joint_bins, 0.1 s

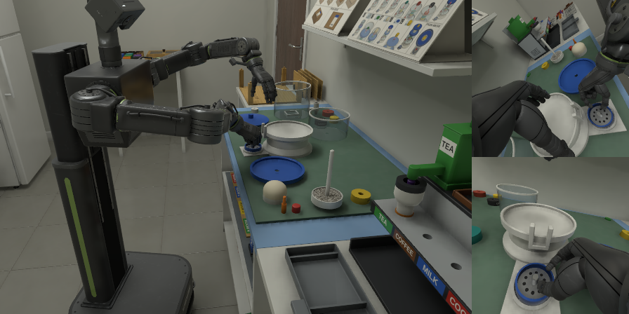R joints 84 2 -101 97 36 -67 125, 484 184 58, 5 48 -88, 100 -8 1, 11, tips 13 23 104, 13 56 105, 5 36 63, -8 34 55, -18 33 50. L joints 104 70 -91 106 105 -64 -13, 505 260 211, 1 0 -100, -66 75 0, 81, tips 12 11 103, 17 -89 104, 3 -90 105, -10 -90 102, -24 -87 86. Torso joints 640. Base. Camera 561 -1080 603, -10 90 -43, 99 11 -1

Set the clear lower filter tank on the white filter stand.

134 142 125 138 135 136 115 33 128 128 128 128 128 128 128 128 128 128 128 128 128 128 128 128 128 128 128 128 128 128 255 128 128 128 128 128 128 128 128 128 128 128 128 128 128 128 128 128 128 128
